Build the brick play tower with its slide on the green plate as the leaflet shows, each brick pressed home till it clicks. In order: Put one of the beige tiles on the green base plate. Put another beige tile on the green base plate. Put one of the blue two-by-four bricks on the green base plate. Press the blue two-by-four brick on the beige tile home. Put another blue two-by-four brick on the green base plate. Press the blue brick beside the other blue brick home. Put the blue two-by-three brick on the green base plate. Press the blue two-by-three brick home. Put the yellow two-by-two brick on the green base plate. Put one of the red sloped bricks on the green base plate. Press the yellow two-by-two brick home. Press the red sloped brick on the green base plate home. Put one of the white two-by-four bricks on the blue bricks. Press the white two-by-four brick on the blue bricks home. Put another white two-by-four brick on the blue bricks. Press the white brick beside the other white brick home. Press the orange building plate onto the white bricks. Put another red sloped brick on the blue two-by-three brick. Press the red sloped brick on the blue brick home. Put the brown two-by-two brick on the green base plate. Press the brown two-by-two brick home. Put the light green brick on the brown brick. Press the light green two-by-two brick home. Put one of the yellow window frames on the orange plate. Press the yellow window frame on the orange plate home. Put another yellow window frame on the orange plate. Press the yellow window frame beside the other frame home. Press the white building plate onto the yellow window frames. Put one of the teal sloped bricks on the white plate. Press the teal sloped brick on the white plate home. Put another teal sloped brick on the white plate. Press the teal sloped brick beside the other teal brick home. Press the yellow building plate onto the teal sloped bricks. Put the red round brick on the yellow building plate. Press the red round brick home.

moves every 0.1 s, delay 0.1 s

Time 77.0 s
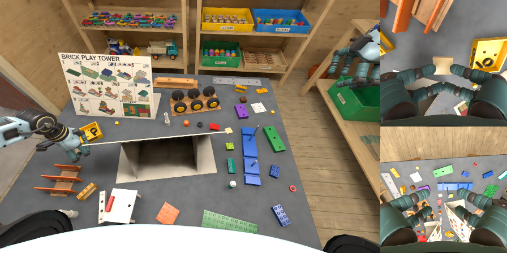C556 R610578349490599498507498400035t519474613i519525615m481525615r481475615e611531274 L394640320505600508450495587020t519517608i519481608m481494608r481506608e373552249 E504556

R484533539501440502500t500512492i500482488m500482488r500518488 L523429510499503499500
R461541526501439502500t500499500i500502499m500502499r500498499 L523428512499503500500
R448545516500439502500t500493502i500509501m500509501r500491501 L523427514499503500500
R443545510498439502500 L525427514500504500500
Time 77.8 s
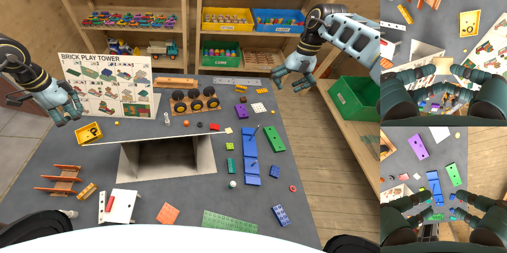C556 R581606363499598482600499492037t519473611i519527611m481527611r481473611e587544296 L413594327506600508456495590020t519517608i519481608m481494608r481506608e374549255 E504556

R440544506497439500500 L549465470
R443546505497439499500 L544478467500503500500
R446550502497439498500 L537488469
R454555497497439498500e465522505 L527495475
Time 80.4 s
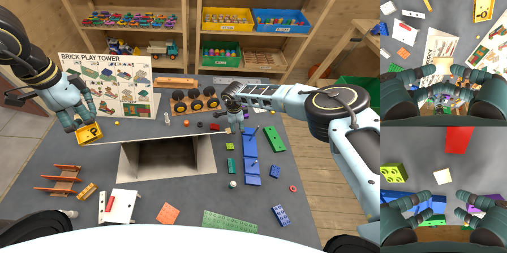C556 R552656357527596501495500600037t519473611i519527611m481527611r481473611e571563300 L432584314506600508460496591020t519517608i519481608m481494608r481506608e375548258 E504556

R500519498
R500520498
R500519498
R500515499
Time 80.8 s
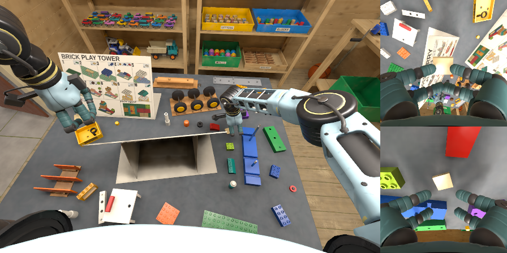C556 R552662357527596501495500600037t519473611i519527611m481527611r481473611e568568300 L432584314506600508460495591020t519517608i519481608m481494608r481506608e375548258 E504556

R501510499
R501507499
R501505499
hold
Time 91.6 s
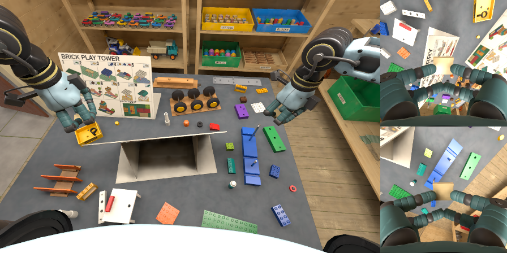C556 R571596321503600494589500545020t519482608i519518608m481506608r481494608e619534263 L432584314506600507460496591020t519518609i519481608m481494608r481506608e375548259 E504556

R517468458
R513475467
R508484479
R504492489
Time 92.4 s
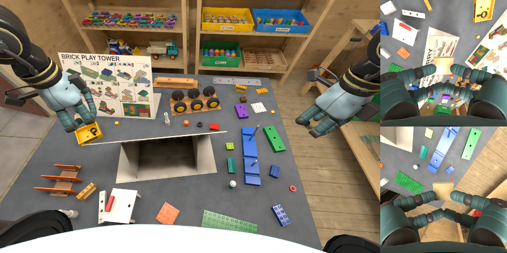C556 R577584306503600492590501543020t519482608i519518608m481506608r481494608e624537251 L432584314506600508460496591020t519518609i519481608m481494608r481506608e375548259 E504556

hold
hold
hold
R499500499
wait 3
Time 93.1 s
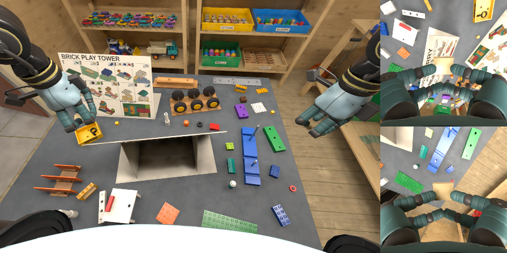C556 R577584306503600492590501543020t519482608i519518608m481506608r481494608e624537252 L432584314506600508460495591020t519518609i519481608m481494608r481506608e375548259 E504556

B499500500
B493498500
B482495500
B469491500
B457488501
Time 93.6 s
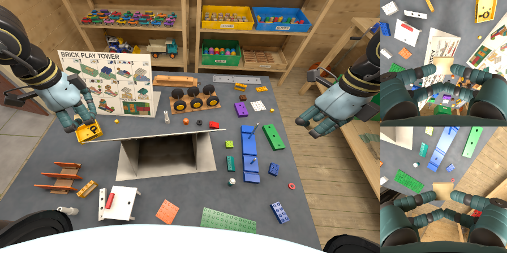C556 R577584305503600492590501543020t519482608i519518608m481506608r481494608e625537248 L432584313506600507460496591020t519518609i519481608m481494608r481506608e375548256 E504556

B448485501
B442483501
B440483500
B441483500
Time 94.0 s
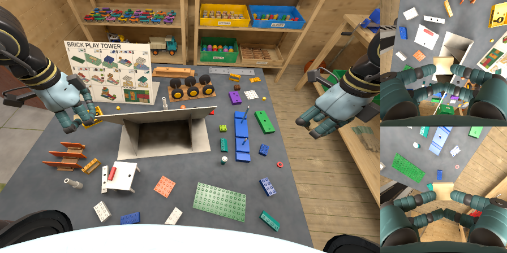C556 R577584306503600492590501543020t519482608i519518608m481506608r481494608e624537252 L432583314506600508460495591020t519518609i519481608m481494608r481506608e375548259 E504556

B446484501
B452486501
B461490500
B473493500
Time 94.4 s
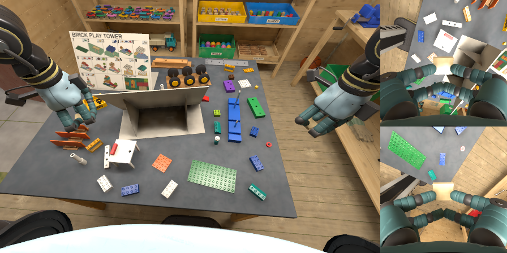C556 R577584306503600493590501543020t519482608i519518608m481506608r481494608e624537253 L432583315506600508460495591020t519518609i519481608m481494608r481506608e374548261 E504556

B487496500
hold
hold
hold
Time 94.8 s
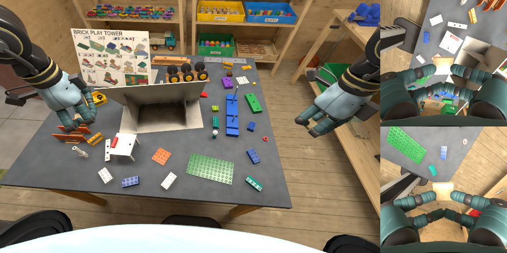C556 R577584306503600492590501543020t519482608i519518608m481506608r481494608e624537252 L432584315506600508460495591020t519518609i519481608m481494608r481506608e375548259 E504556

hold
hold
hold
hold
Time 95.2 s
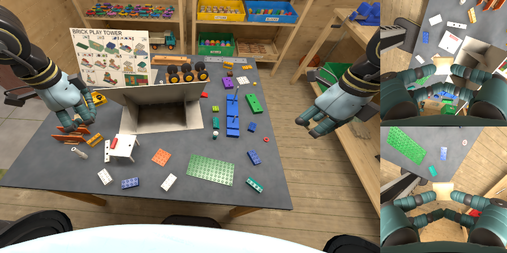C556 R577584306503600492590501543020t519482608i519518608m481506608r481494608e624537252 L432583314506600508460495591020t519518609i519481608m481494608r481506608e375548259 E504556

hold
hold
hold
hold
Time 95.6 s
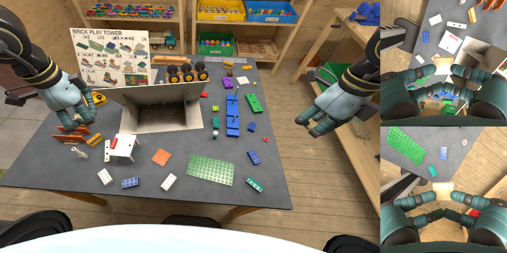C556 R577584306503600492590501543020t519482608i519518608m481506608r481494608e624537251 L432584314506600507460496591020t519518609i519481608m481494608r481506608e375548259 E504556

L502501497
L511508497500501500500
L523517495500502500500
L536526493500505500500
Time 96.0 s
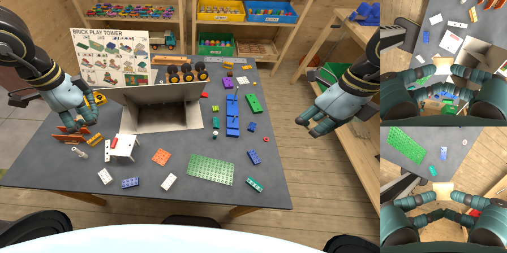C556 R577584306503600492590501543020t519482608i519518608m481506608r481494608e624537252 L435586314506600507460496592020t519518609i519481608m481494608r481506608e376548261 E504556

L545533491500508500500
L553539489500510500500
L557543488500511500500
L560545487499512500500
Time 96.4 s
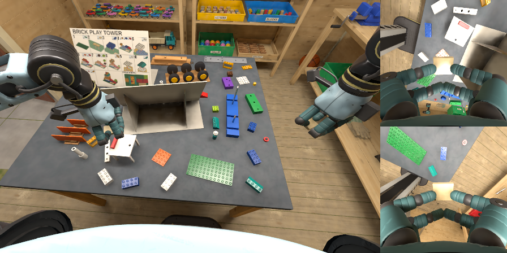C556 R577584306503600492590501543020t519482608i519518608m481506608r481494608e624537252 L452599311506600506470496595020t519518609i519481608m481494608r481506608e381552273 E504556

L561545487500513500500e538520550
L561545487500513500500
L561545487500513500500
L561545487500513500500
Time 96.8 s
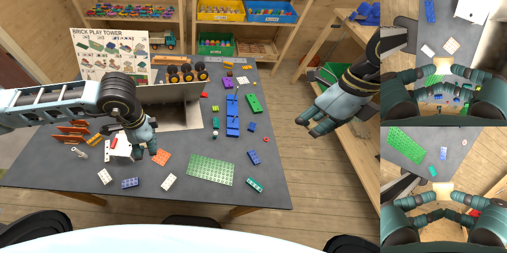C556 R577584306503600492590501543020t519482608i519518608m481506608r481494608e624537251 L472614307505600504484496599020t519518609i519481608m481494608r481506608e394560290 E504556

L561546486500513500500
L561546486500513500500
L561546487500512500500
L561546488501512500500
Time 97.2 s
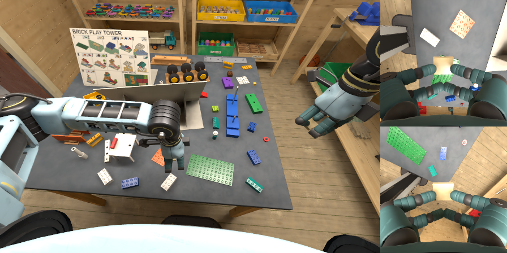C556 R577584306503600492590501543020t519482608i519518608m481506608r481494608e624537251 L493630304505600503499497600020t519518609i519481608m481494608r481506608e414570301 E504556

L561546488501513499500
L560546487501513499500
L559545487500513499500
L555542488500512500500
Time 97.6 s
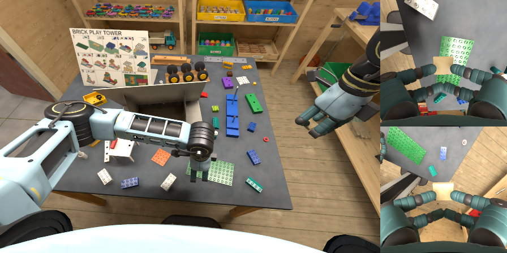C556 R577584306503600492590501543020t519482608i519518608m481506608r481494608e624537251 L513645300505600502514498599020t519518609i519481608m481494608r481506608e435579303 E504556

L550537490501510500500
L541530492501507499500
L532524494501505499500
L519515496
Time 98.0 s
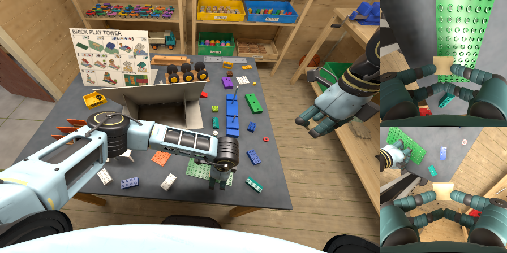C556 R577584306503600492590501543020t519482608i519518608m481506608r481494608e623537252 L528657297504600501524498597020t519518609i519481608m481494608r481506608e451584299 E504556

hold
hold
hold
hold
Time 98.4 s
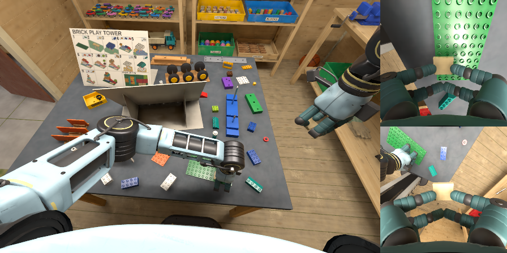C556 R577584306503600492590501543020t519482608i519518608m481506608r481494608e624537252 L531659297505600501525498597020t519518609i519481608m481494608r481506608e454585298 E504556

hold
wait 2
L498500500
L497500500
hold
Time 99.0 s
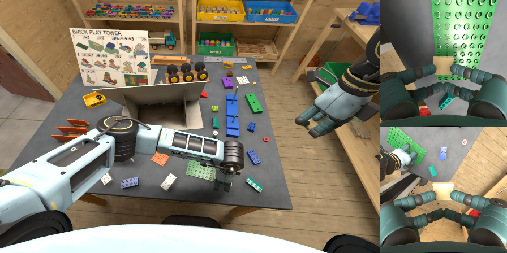C556 R577584306503600492590501543020t519482608i519518608m481506608r481494608e624537252 L531659297505600501525497597020t519518609i519481608m481494608r481506608e454585299 E504556

hold
hold
L499502499501499500500
L499505499
L499509499501499501500
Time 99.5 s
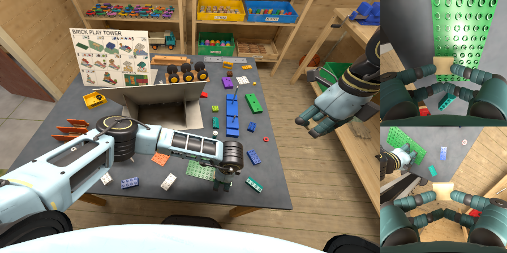C556 R577584306503600492590501543020t519482608i519518608m481506608r481494608e624537251 L530660297505600502524497597020t519518609i519481608m481494608r481506608e453585298 E504556

L499511499
L499511499t500497498i500503499
L499509500
L499505499
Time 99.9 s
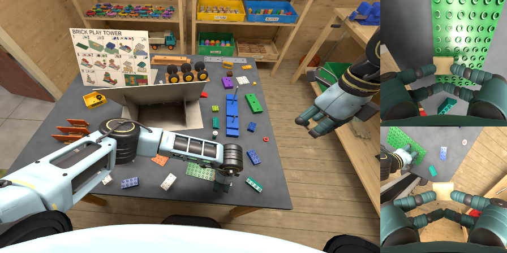C556 R577584306503600492590501543020t519482608i519518608m481506608r481494608e624537252 L530663297504600502524497597020t519517608i519481609m481494608r481506608e455587297 E504556

hold
hold
L499500499
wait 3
L499500500
L499501500500499500500
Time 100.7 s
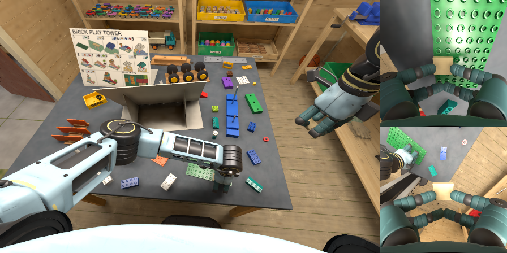C556 R577584306503600492590501543020t519482608i519518608m481506608r481494608e624537252 L530664297504600502524497597020t519517608i519481609m481494608r481506608e455587297 E504556

L499502500
L500502499
L500502499
L499502499
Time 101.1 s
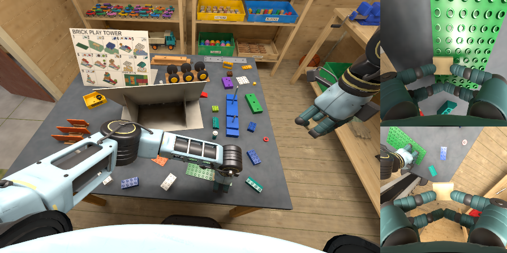C556 R577584306503600492590501543020t519482608i519518608m481506608r481494608e624537252 L530665297504600502523497597020t519517608i519481609m481494608r481506608e455587297 E504556

hold
hold
L499503500
L499505500
L499507500
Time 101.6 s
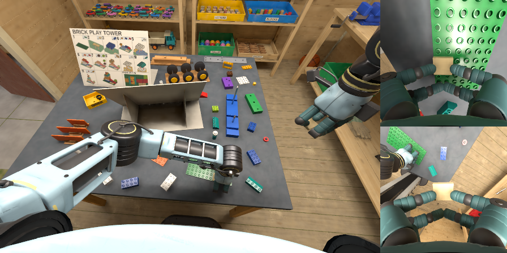C556 R577584306503600492590501543020t519482608i519518608m481506608r481494608e624537252 L531665297504600502523497597020t519517608i519481608m481494608r481506608e455587297 E504556

L499509499
L499509499
L498509500500500499500
L498510500
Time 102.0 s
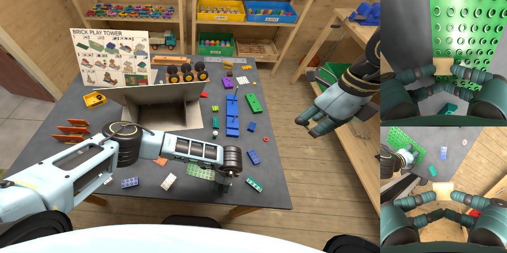C556 R577584306503600492590501543020t519482608i519518608m481506608r481494608e624537252 L531666298503600503523497597020t519517607i519481606m481494608r481506608e456588297 E504556

L498510500
L498510500
hold
L499506500
L499503500
L499500499
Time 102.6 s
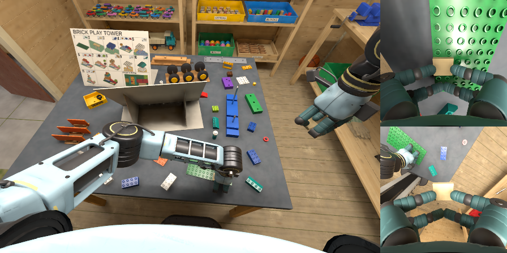C556 R577584306503600492590501543020t519482608i519518608m481506608r481494608e624537252 L531666298503600503523497597020t519517607i519481606m481494608r481506608e456588297 E504556

L499497499t500498501i500503501r500498499
Lt500499500i500501500m500501500r500499500
Lt500501499i500499499m500499500r500501500
Lt500504499i500497499m500497500r500503500
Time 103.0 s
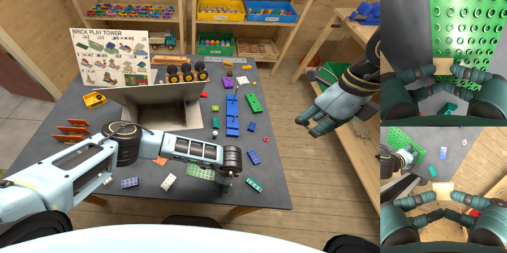C556 R577584306503600492590501543020t519482608i519518608m481506608r481494608e624537251 L530666297504600502523497597020t519517608i519481607m481493609r481506609e455588296 E504556

Lt500505499i500496500m500495499r500505499
Lt500509504i500489508m500481502r500519502
Lt500506503i500494505
Lt500504503i500497502
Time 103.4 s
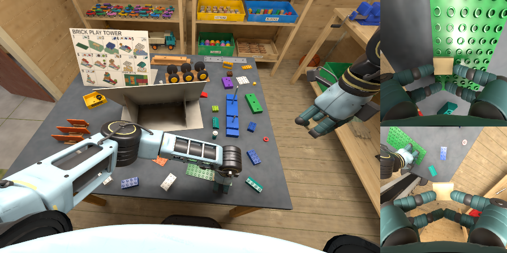C556 R577584306503600492590501543020t519482608i519518608m481506608r481494608e624537252 L530666297504600502523497597033t519524609i519474610m481483610r481516610e455588297 E504556

Lr500507501
Lt500502502i500500499
Rt500501500i500497497 L499499500
L499495500
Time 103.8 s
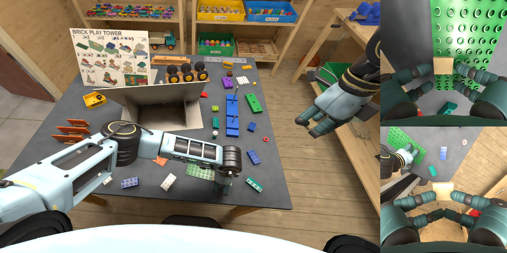C556 R577584306503600492590501543020t519481608i519518608m481506608r481494608e624537252 L530666297504600503523497597036t519526611i519474611m481474611r481526611e455588297 E504556

L499491500t500502501
L499485499
L499480499i500499501
L499480499t500499500
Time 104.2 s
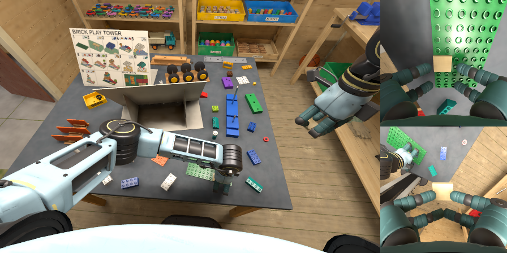C556 R577584306503600492590501543020t519481609i519517607m481506608r481494608e624537251 L530662297504600502523497597038t519528612i519474611m481474611r481527611e454586298 E504556

L499483499
L499489499
Rt500503499i500498500
hold
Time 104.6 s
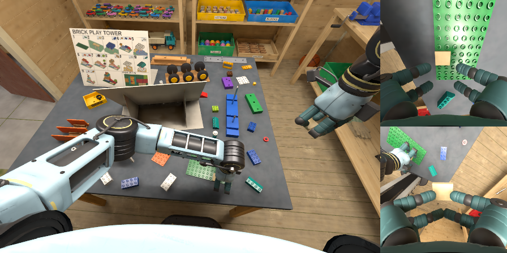C556 R577584306503600492590501543020t519481609i519517607m481506608r481494608e624537252 L530657297504600502523497597038t519527612i519473612m481474611r481527611e453584299 E504556

hold
hold
L499492499
L499484499
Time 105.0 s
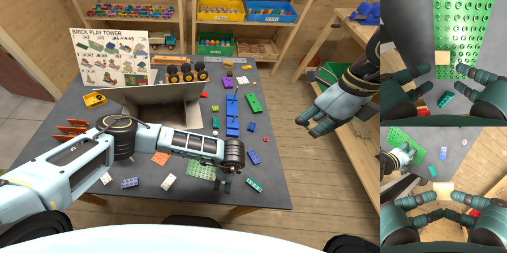C556 R577584306503600492590501543020t519482609i519518608m481506608r481494608e624537251 L530657297504600502523497597038t519527612i519473612m481474611r481527611e453584299 E504556

L499479499
L499479499e500489506
L499485499
hold
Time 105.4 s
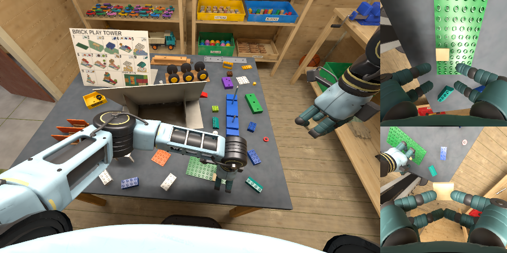C556 R577584306503600492590501543020t519482609i519518608m481506608r481494608e624537251 L530650297504600503523497597038t519527612i519473612m481474611r481527611e453581301 E504556

hold
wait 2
Lt500502502i500499502m500498503r500502502
Lt500511511i500490511m500489512r500511511
Lt500524518i500476519m500475519r500525519
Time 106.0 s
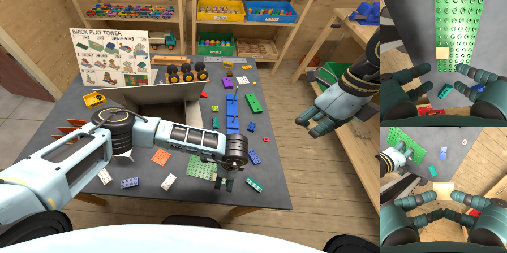C556 R577584306503600492590501543020t519482609i519518608m481506608r481494608e624537251 L530649297504600502523497597040t519528613i519472613m481472612r481528612e453581301 E504556

Lt500532516i500467517m500467517r500533517
Lt500525509i500472510m500472510r500528510
hold
Lt500507500i500491500m500491500r500509500
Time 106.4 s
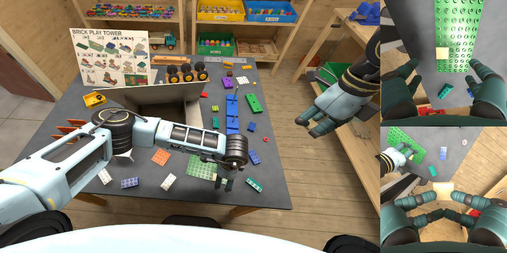C556 R577584306503600492590501543020t519482609i519518608m481506608r481494608e624537251 L530649297504600502523497597105t519561632i519440631m481440631r481560631e453581301 E504556

Lr500504500
hold
R495506498500499500500 L492495500500499500500t500489500i500512500m500512500r500488500
R490517496500498500500 L481487503500497500500
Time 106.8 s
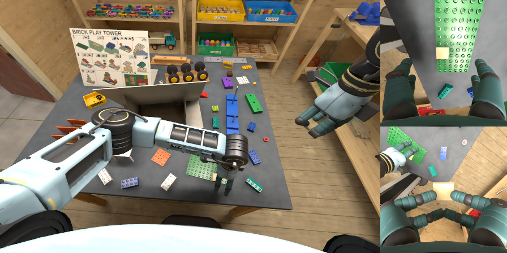C556 R577584306503600492590501543020t519482609i519518608m481506608r481494608e624537252 L530649297504600502523497597112t519566631i519434631m481434631r481566631e452581301 E504556

R482531494500494500500 L466478506500490500500t500489499
R475543493500488500500 L454470508500482500500t500490499i500510499m500510499r500490499
R470552492501482500500 L444464509500473500500t500499500i500500499m500501500r500499500
R468559490501477500500 L438459511500468501500t500496501i500507501m500507501r500493501
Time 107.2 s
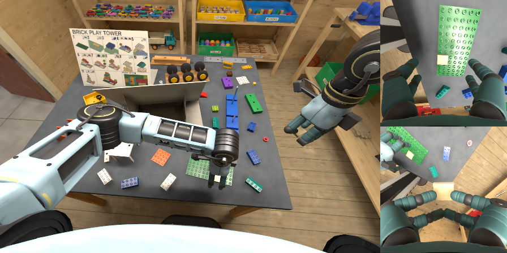C556 R571595304504600492586501550020t519482609i519518608m481506608r481494608e622538256 L519642299504600503510497599086t519550631i519448631m481448631r481552631e438578304 E504556

R466563489501475500500e489504531 L434456511500464501500t500496500i500504500m500504500r500496500
R465565488501474501500e484505537 L432455512500463501500t500496500m500504500r500496500
R465566489501474501500 L431455512499463501500t500497499i500503499m500503499r500497499
R465566489501474501500e477522543 L431455512499463501500t500498500i500503500m500503500r500497500
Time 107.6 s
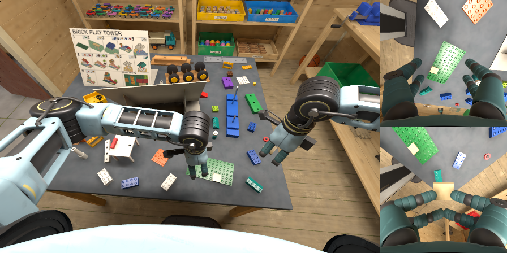C556 R560617301506600494569500573020t519482609i519518608m481506608r481494608e618540268 L498627303503600505469496595078t519547631i519453631m481453632r481547632e417572301 E504556

R465566489501474501500e475531542 L431455512499463501500t500494500i500509500m500509500r500491500
R464566488501475502500e470533542 L431454512500463501500t500501500i500501500m500500499r500499500
R466563489501476502500e467533538 L431454511500463501500t500501500i500499500m500499500r500501500
R469557490501477501500e465531534 L431454512500463501500m500496500
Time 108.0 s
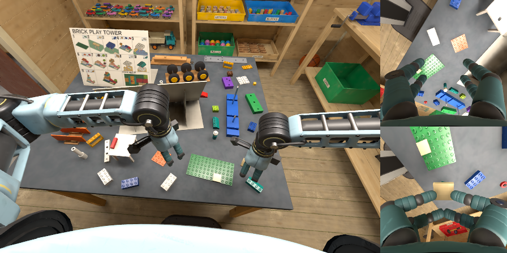C556 R549639298507600496545500590020t519482609i519518608m481506608r481494608e608550282 L475612307501600505433497574071t519544631i519457631m481457631r481543631e397563291 E504556

R473549491501481501500 L432455511499462501500t500501500m500498500
R478540492501487501500 L432454512499462501500
R485529495 L435456511499464501500i500499500
R492516497501497501500 L441459510499467501500
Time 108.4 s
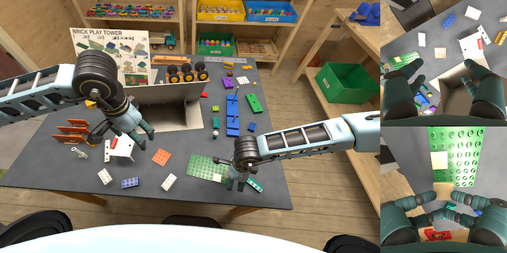C556 R540656295508600498525500597020t519482609i519518608m481506608r481494608e599559290 L452597311499600505408497538075t519546631i519455631m481454631r481545631e383555276 E504556

L449465508499474501500
L458471507500482501500
L470479505500489501500
hold
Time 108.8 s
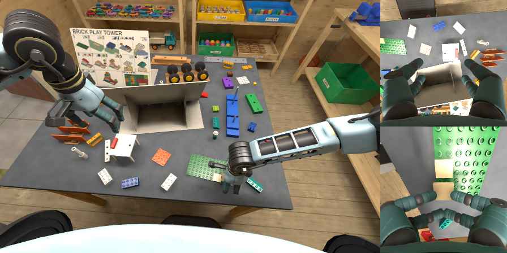C556 R539658295507600498524500597020t519482609i519518608m481506608r481494608e598560290 L435585314498600504401497511075t519546631i519454631m481454631r481545631e378551267 E504556

L494495500
hold
R501500499
hold
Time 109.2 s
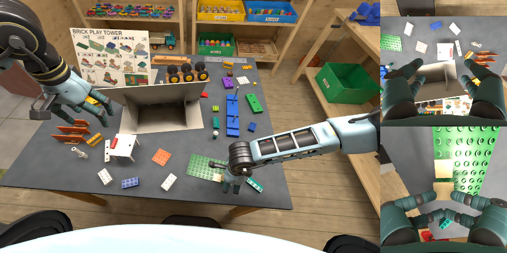C556 R539658295507600498524500597020t519482609i519518608m481506608r481494608e598560290 L432583315497600504400497508075t519546631i519454631m481454631r481545631e377550266 E504556

hold
hold
hold
L502499499
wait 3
